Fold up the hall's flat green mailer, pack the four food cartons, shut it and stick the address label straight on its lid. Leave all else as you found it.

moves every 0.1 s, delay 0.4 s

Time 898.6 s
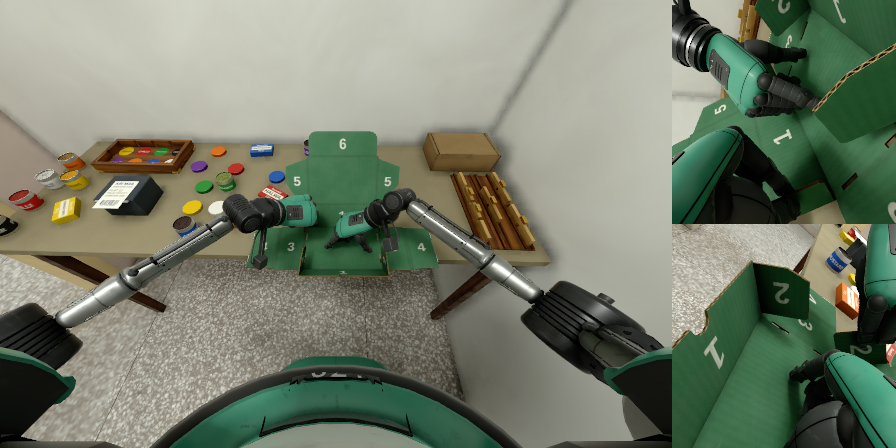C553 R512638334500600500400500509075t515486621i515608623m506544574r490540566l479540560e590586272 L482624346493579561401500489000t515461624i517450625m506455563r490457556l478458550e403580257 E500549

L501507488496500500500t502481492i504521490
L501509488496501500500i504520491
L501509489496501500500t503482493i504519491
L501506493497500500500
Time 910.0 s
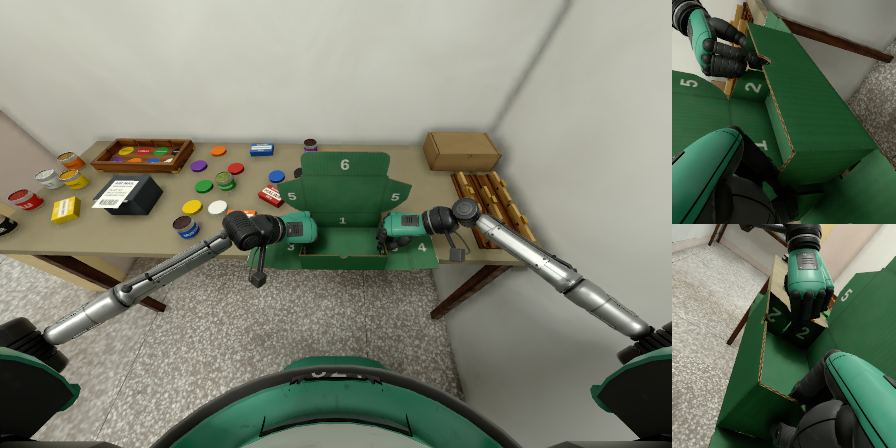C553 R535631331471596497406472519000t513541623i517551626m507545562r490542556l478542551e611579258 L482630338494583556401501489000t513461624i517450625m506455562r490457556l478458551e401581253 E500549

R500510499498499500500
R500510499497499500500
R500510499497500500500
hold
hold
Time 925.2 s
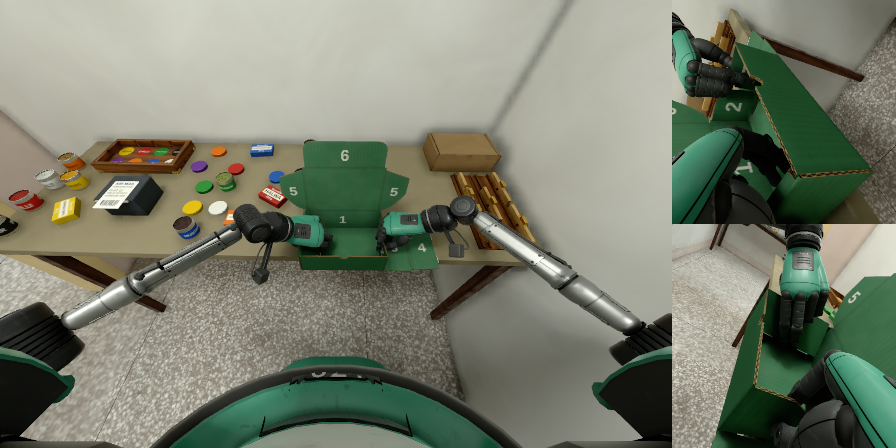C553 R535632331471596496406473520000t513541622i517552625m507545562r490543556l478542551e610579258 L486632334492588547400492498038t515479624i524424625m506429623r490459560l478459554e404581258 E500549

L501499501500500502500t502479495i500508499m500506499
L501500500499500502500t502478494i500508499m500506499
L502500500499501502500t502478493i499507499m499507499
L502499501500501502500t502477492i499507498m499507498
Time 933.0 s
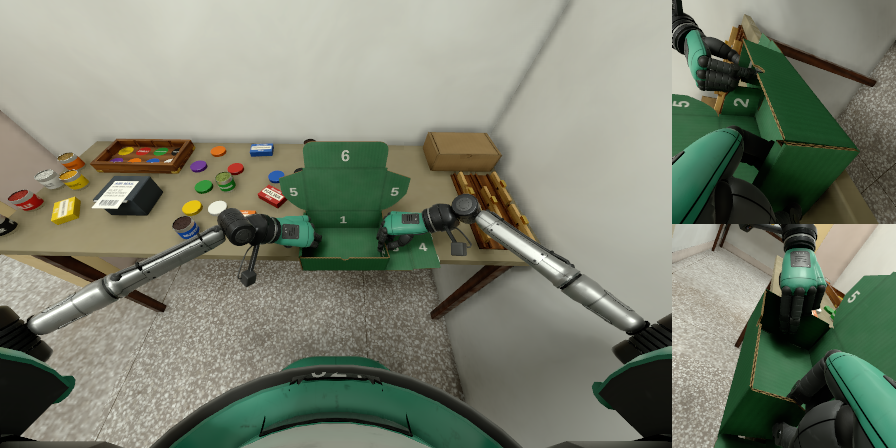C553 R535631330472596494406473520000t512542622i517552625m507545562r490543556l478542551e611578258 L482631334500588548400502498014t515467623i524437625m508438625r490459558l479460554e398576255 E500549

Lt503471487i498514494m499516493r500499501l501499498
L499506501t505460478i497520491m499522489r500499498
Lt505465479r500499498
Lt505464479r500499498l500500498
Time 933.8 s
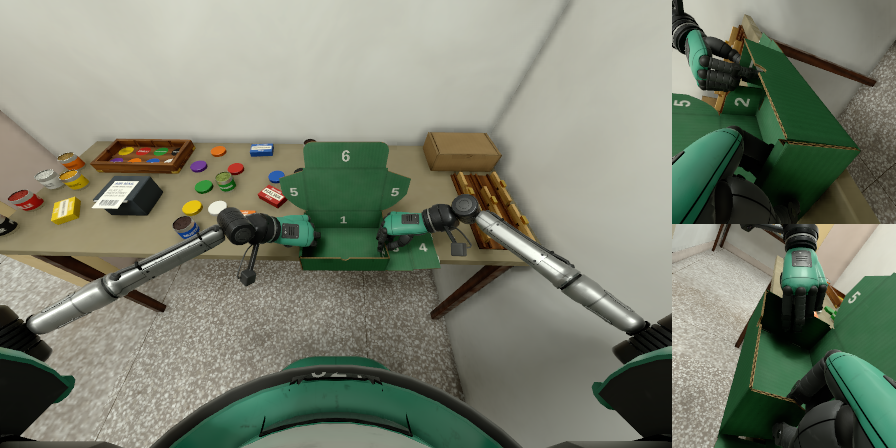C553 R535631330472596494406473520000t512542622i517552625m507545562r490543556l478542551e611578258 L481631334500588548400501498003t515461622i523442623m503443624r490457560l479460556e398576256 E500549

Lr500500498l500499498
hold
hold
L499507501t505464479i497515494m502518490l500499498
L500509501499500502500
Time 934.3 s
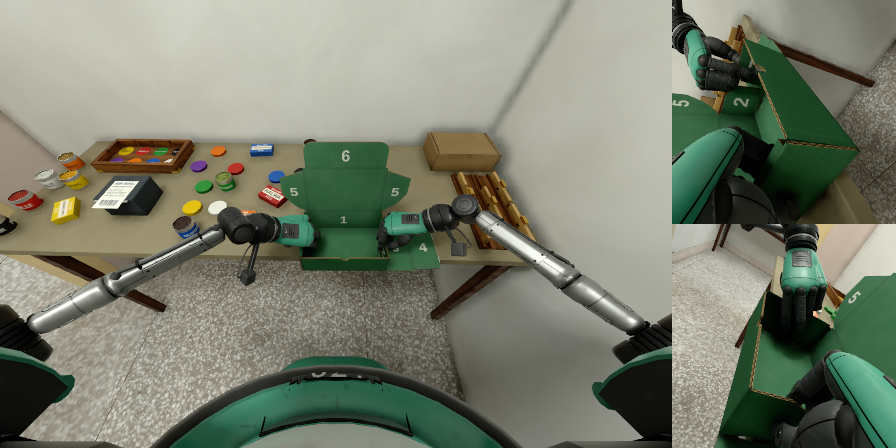C553 R535631330472596494406473520000t512542622i517552625m507545562r490543556l478542551e611579258 L481631334500588547400501498003t515460622i523442623m503442624r490456556l478459552e398576256 E500549

L500511501499500504500
L500513500499500506500
L500513500499500508500
L500513500498500509500
L500513500498500508500
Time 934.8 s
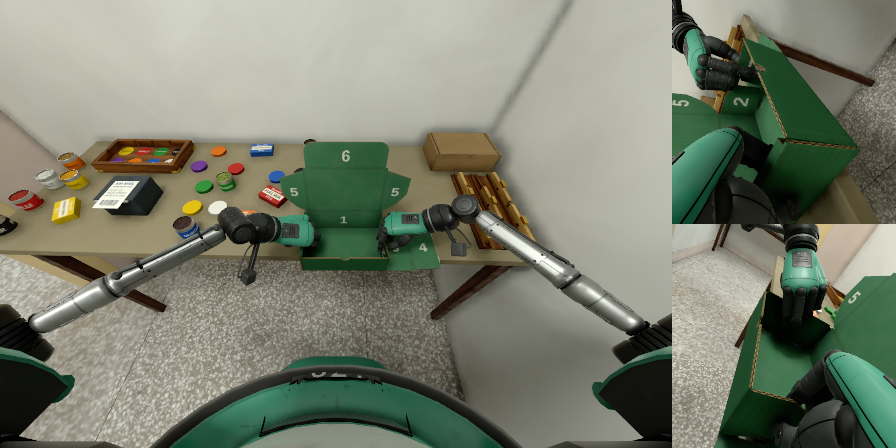C553 R535631330472596494406473520000t512542622i517552625m507545562r490543556l478542551e611579258 L482631334499588548400499498003t515460622i522442624m509443624r490456556l478458551e399577257 E500549

L500514500499500507500
L500514500499499505500
hold
L498513501498500503500
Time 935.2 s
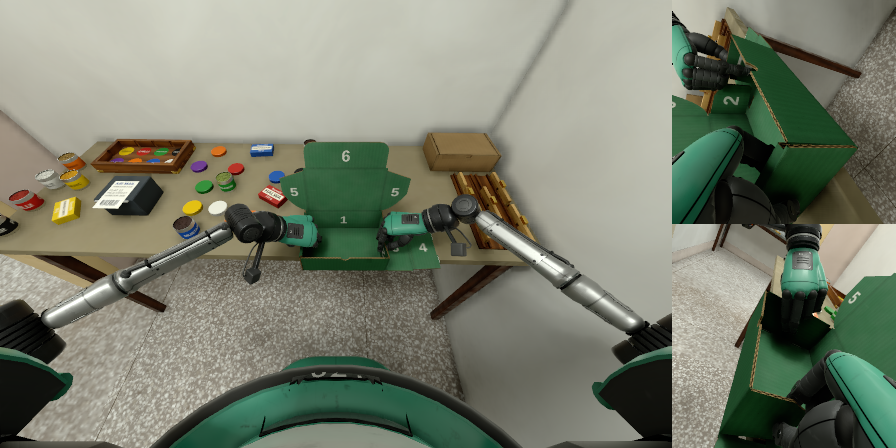C553 R535631330472596495406473520000t512542622i517552625m507545562r490543556l478542551e611579258 L482632334490587548401489499003t515461622i522443623m509443623r490456556l478458551e401578259 E500549

hold
L498513501498500502500
hold
L498515501
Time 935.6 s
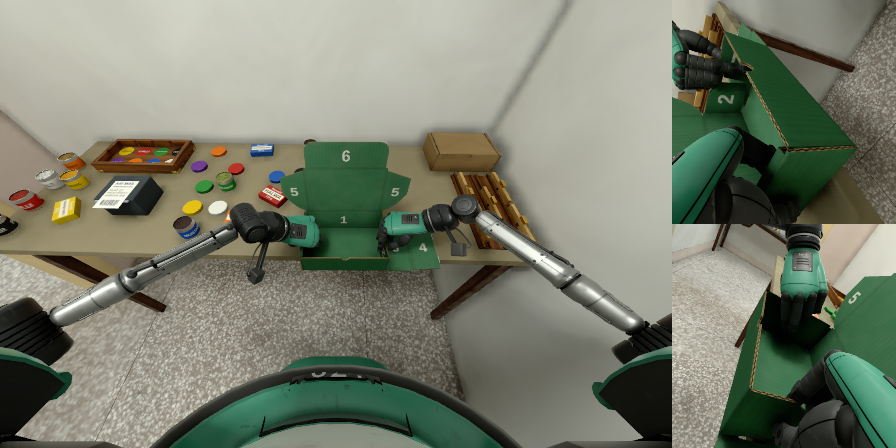C553 R535631330472596495406473520000t512542622i517552625m507545562r490543556l478542551e611579259 L482632334488587548401487498003t515461623i522443623m509443623r490456556l478458551e402578259 E500549

L498517501
L498518500
L498518500
L498519501
hold
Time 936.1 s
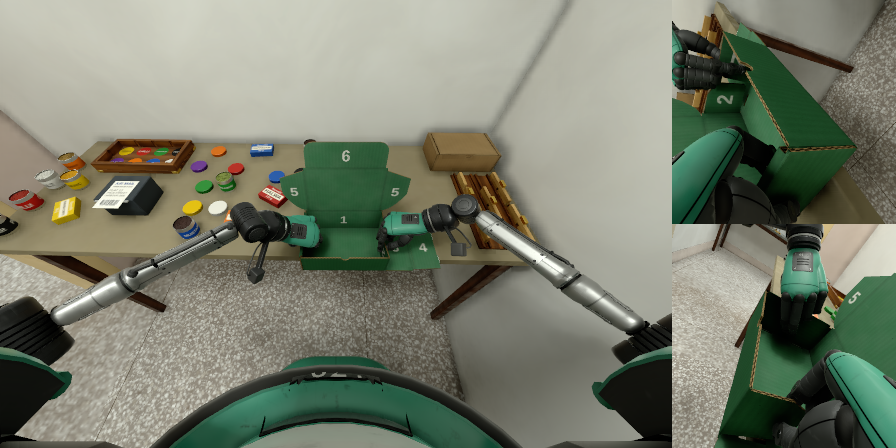C553 R535631330472596495406473520000t512542622i517552625m507545562r490543556l478542551e611579259 L482632335488587548401487498003t515462623i522443623m509443623r490456556l478458551e402578260 E500549

L497519501
Lt506462478i499514494m496515493
hold
hold
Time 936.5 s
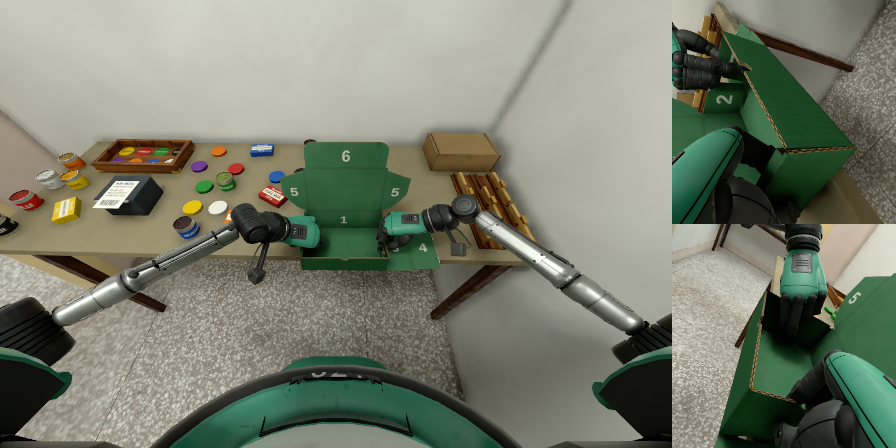C553 R535631330472596495406473520000t512542622i517552626m507545562r490543556l478542551e611579259 L482632335488587548401487498003t514463623i522444623m508444622r490456556l478458551e402579260 E500549

L497519500
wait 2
L496514499497501497500t505467483i497509496m496512495
L495510498497501491500t504473488i498506498m496509497
L495506497498500488500t504478491i499504499m497507498
L495502497499500487500t504480493i500502500m500505498
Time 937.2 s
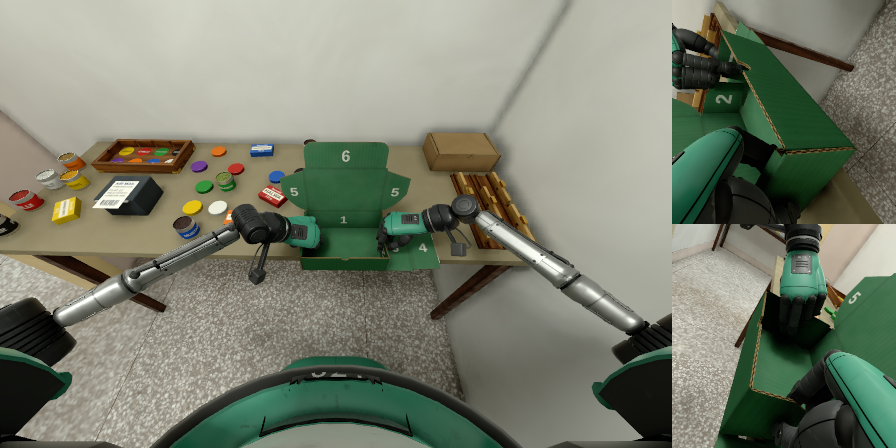C553 R535631330472596495406473520000t512542622i517552625m507545562r490543556l478542551e611579259 L482633335488587549401487498003t515463623i524445622m509445622r490456555l477458551e402579260 E500549

L495499496499500486500t503482493m500504497
L496496497499500486500t503484494i499502499m500504497
L498497498499500491500t502486495i499502499
L499498500t501488496
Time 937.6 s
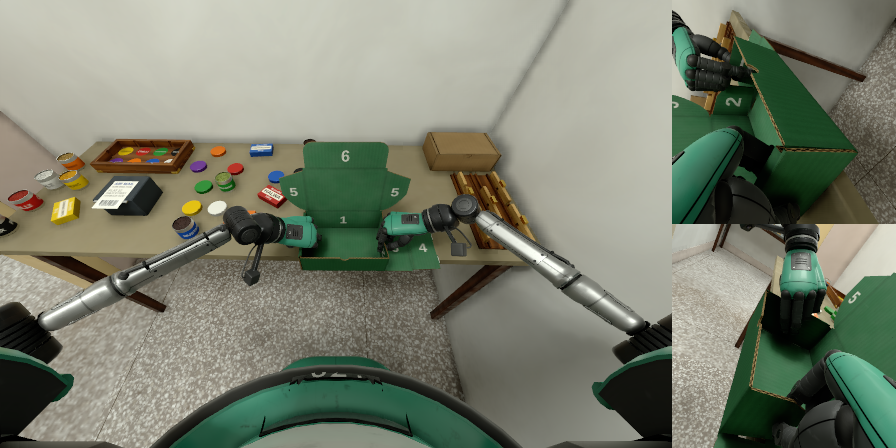C553 R535631330472596494406473520000t512542622i517552625m507545562r490543556l478542551e610578258 L482632333501588548400502499005t514464623i523444623m506444624r489455556l478458551e398576255 E500549

Li500502499
Li500503499m500507498
L500500500500500499500
Lt500487496m500506498
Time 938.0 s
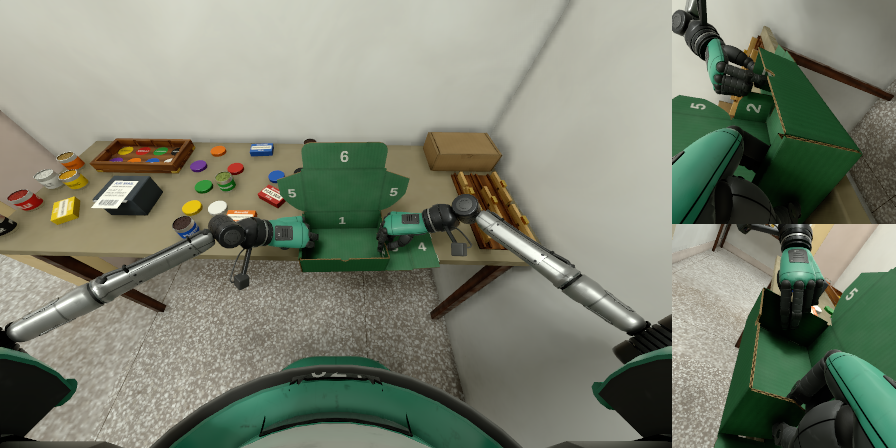C553 R535631330472596494406473520000t512542622i517552625m507545562r490543556l478542551e611578258 L481631332511587547401514499005t515463623i522443624m506443624r490456556l478458551e395574252 E500549

L502503503501499498500
L503506506502499497500m499506497
L503507504501499497500
L501509501
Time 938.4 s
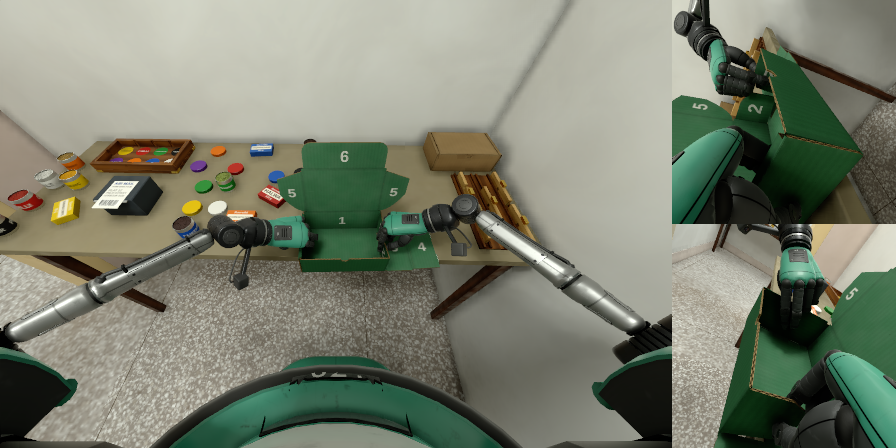C553 R535631330472596494406473520000t512542622i517552625m507545562r490543556l478542551e611578258 L481631332512587547401514499006t515464624i523443624m507443625r490456556l478458551e395574252 E500549

L500512500
L500515500
L500517500t502486495i500501500m500505498
L500518500
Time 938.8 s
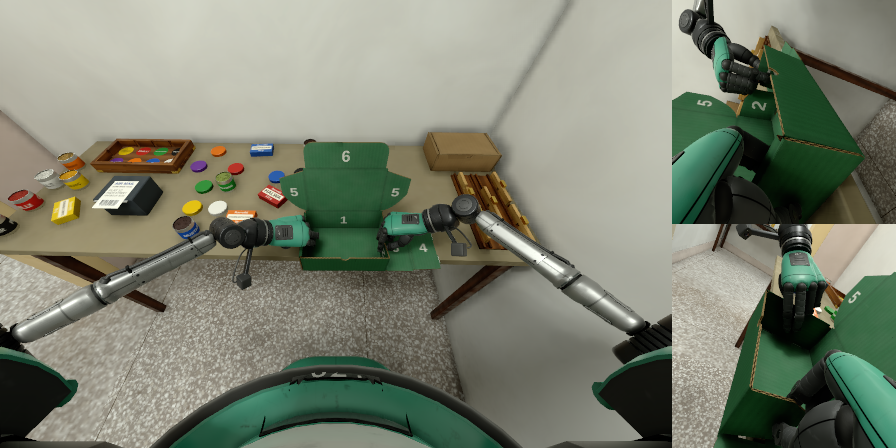C553 R535631330472596494406473520000t512542622i517552625m507545562r490543556l478542551e611579258 L482631334514586549402518498006t515464624i523444623m506443624r490456556l478458551e396576253 E500549

L500518500
L500519500
hold
hold
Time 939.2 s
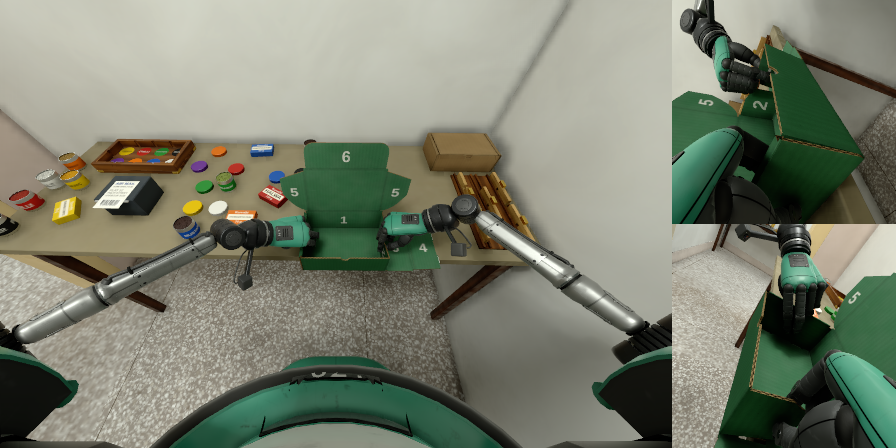C553 R535631330472596495406473520000t512542622i517552625m507545562r490543556l478542551e611579259 L482632335514585550402518498006t515464624i523444624m506444624r490456556l478458551e396576253 E500549

hold
hold
hold
L500518500t503475490i499506497m499509495r500502501l501501501
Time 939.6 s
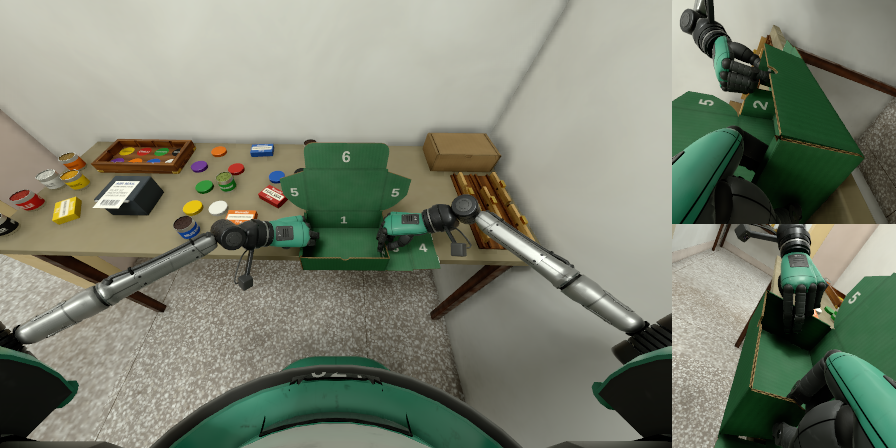C553 R535631330472596495406473520000t512542622i517552625m507545562r490543556l478542551e611579259 L482632335514585551402518498006t515465624i523444624m506444624r490456556l478458551e396576253 E500549

L501515501t505462480i498513494m498516491
L502513501t506458476i497515493m498518489r500501500
L502512501m497518490
L502511501m495517490
L502511501498500500500l500499500
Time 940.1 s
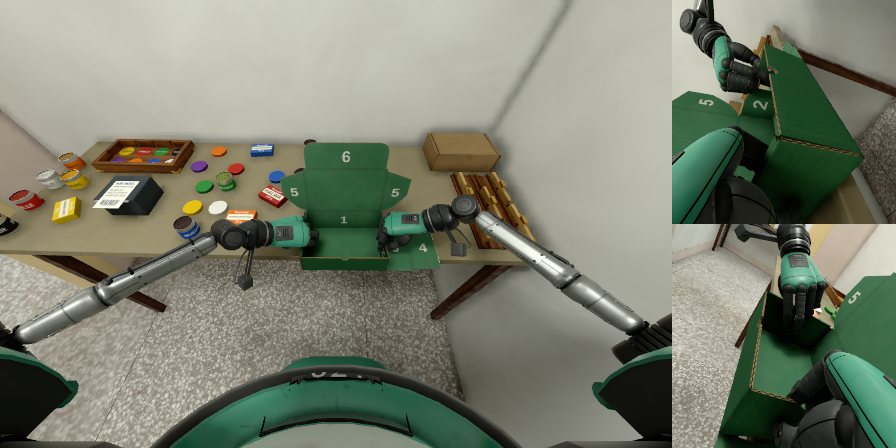C553 R535631330472596495406473520000t512542622i517552625m507545562r490543556l478542551e611579259 L482632335514585551402518498005t515464624i523445623m507444624r490456556l478458551e396576253 E500549

hold
hold
hold
R499501503501501501500t503513495i502484493 L501510501
